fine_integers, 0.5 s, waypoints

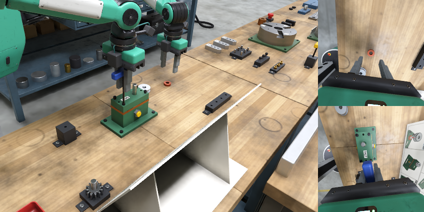R 608 96 161, 0 0 -100, 99 -13 0, 17. L 604 419 82, 0 -1 -100, 97 -24 0, 50. Camera 984 -468 580, -34 74 -58, 88 46 7
60751,9592,16092,23560,20776,41,1742,60418,41862,8163,24683,19386,-69,4998

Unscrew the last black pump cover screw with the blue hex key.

60694,9585,15989,11856,29072,47,0,60418,41948,8083,24658,19409,-46,4998
